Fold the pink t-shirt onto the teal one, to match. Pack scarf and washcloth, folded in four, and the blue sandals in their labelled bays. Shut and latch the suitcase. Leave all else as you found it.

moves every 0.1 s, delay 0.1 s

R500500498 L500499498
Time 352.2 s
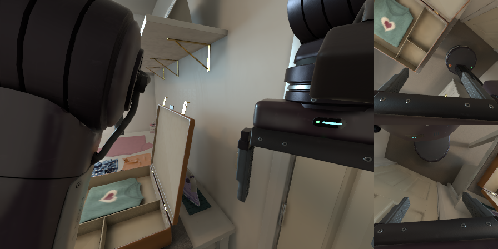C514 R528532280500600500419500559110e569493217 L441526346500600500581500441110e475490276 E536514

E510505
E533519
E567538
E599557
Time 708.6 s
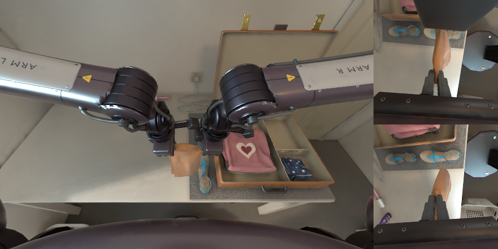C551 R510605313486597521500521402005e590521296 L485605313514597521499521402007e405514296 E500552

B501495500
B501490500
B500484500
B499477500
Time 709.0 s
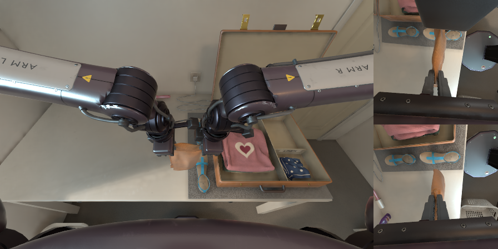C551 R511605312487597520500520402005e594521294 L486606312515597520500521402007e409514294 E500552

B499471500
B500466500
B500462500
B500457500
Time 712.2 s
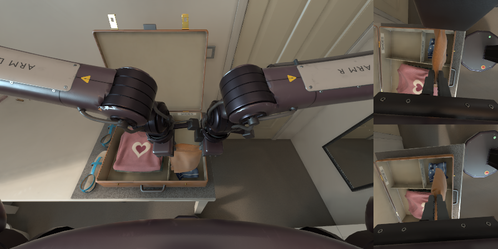C551 R510605312486597520500521402005e590521295 L485605312514597521500521402007e405514295 E500552

hold
hold
hold
hold
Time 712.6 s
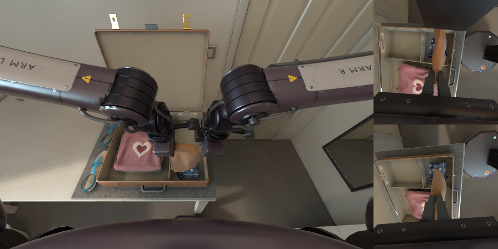C551 R511605312486597520500521402005e591521295 L486605312514597521500521402007e406514295 E500552

hold
hold
hold
hold
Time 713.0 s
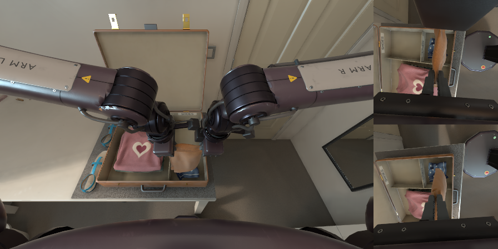C551 R511605312486597520500521402005e591521295 L486605312514597521500521402007e406514295 E500552

hold
hold
hold
hold
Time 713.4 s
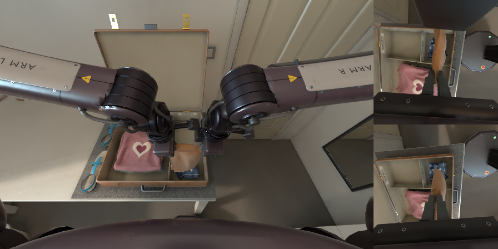C551 R511605312486597520500521402005e591521295 L486605312514597521500521402007e406514295 E500552

hold
hold
hold
hold
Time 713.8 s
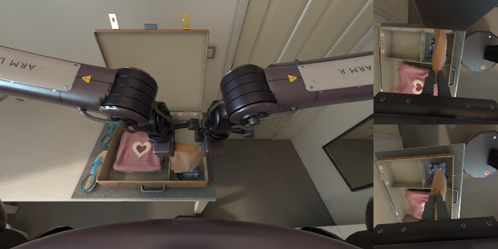C551 R511605312486597520500521402005e591521295 L486605312514597521500521402007e406514295 E500552

hold
hold
hold
hold
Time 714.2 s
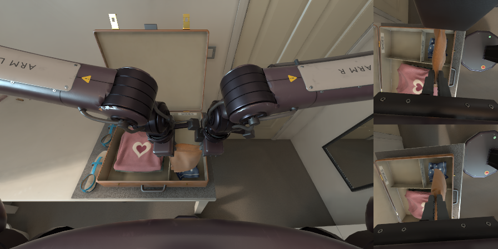C551 R511605312486597520500521402005e591521295 L486605312514597521500521402007e406514295 E500552

hold
hold
hold
hold
hold
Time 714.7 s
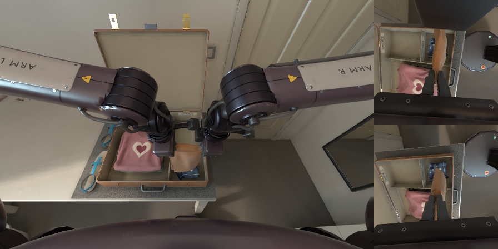C551 R511605312486597520500521402005e591521295 L486605312514597521500521402007e406514295 E500552

hold
hold
R500505497 L500505497
R500511495499500500500 L501511495499500500500
R500517493 L501516494
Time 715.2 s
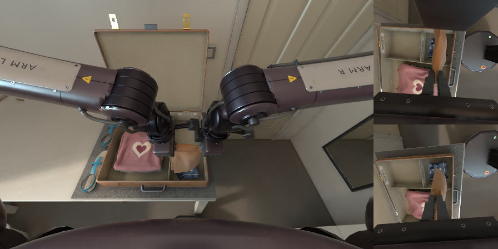C551 R511606312486597520500520402005e591522296 L486607312514597520500521402007e407515296 E500552

R500521494499500500500 L501519494499500500500
R500522494498500500500 L501521494498501500500
R500521495 L501521495
R500522496499501500500 L500521497498500500500
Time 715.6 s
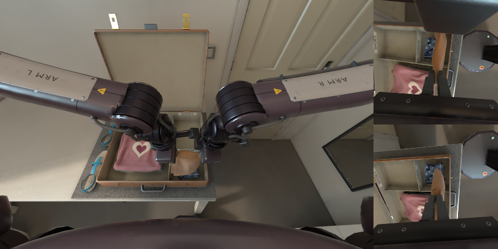C551 R511616310486597518500518402005e590527298 L486616310514597518499518402007e409520299 E500552

R500522497498501500500 L500522497e506511507
R500523498498500500500 L500523498498500500500
R500522499498500500500e498511504 L500522499
R500521500e497511504 L500521500498500500500
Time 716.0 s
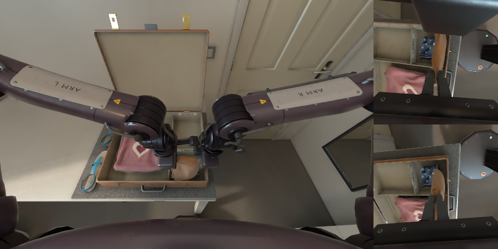C551 R511626309487598515500515401005e589533300 L486626309514598515500515401007e411526302 E500552

R500520503499500500500e499511503 L500520502
R499519506 L499519507499500500500
R500518511499500500500 L499518512499500500500
R500517514498500500500 L500517514498500500500
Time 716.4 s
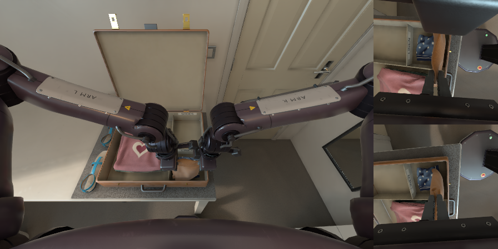C551 R510636312486598513500513401005e587538302 L486636313514598513500513401007e412531304 E500552

R500516514498500500500 L500516514
R500515515498500501500 L500515514499500500500
R500514515 L500514515498500500500e506507504
R500513516499500500500 L500513516
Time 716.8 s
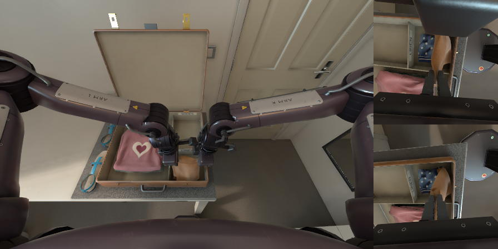C551 R511642318486598510500510400005e586542303 L486642318513599510500510401007e414535306 E500552

R500514516498500500500 L500513516498500500500
R499514516498500500500 L499514515
R500514516499500500500 L500514516498501499500
R500514515499500500500 L499515516
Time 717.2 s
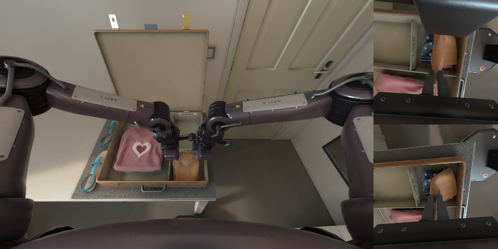C551 R510649326486599507500507400005e583546304 L486649326513599507499508400007e416540307 E500552

R500514515498500500500 L500514515498500500500
R500515514498500500500 L500514514498500500500
R500515514498500500500e488507504 L500515514498500500500
R500515514498500500500e487507504 L500515514498500500500
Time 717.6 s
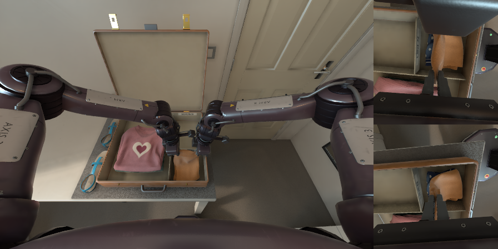C551 R511656333486599504500504400005e579550306 L486656333514599504499504400007e420545308 E500552

R500514515498500500500e485509505 L500514514498500500500
R500513513 L499513513
R500512511499501500500 L499513511499500500500e513510504
R500509509499501500500 L500509509499500500500e514506504
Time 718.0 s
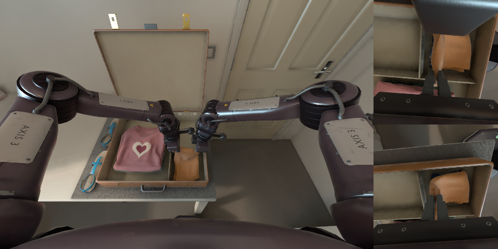C551 R511663340486599501500501400005e574553307 L486663340514599501499501400007e425548309 E500552

R500507506499500500500 L501506506499500500500
R500504502 L500503503
hold
L499499498
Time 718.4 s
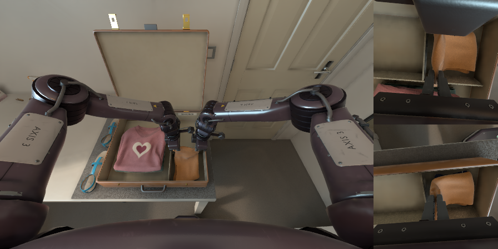C551 R511666342486599500500500400005e572555307 L486665342514599500499500400007e427550310 E500552

hold
L500499499
hold
hold
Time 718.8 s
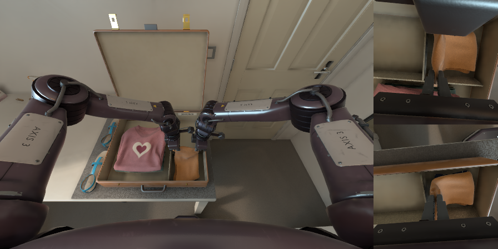C551 R511666342486599500500500400005e572554307 L486665342514599500499500400007e427550310 E500552

hold
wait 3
R500494494 L499495494
R500489489501500500500 L499490489
R500484485 L499484485
